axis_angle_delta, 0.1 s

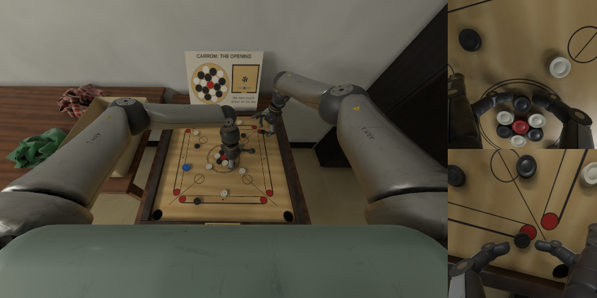R 676 -226 20, -5 14 -99, 94 33 0, 37, tips 0 -28 129, 23 103 129, 0 27 131, -23 103 129. L 490 -56 3, 4 -14 -99, -96 27 -7, 28, tips 0 24 129, 23 -96 135, 0 -22 130, -23 -97 134. Base. Head 0 57. Camera 126 -1 678, 54 0 -84, 0 -100 0

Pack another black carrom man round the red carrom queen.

right position: 0.1 -0.1 -1.4; gripper: 3.7; thumb: 0.0 0.1 0.0; index: 0.0 0.0 0.0; middle: 0.0 0.0 0.0; ring: 0.0 0.0 0.0
left position: -0.2 -0.8 -0.1; rotation: 0.36 0.93 0.00 1.4; gripper: 2.0; thumb: 0.0 -0.5 0.0; index: 0.0 -0.7 -0.6; middle: 0.0 0.4 0.0; ring: 0.0 -0.6 -0.5
base: 0.0 0.0 0.0
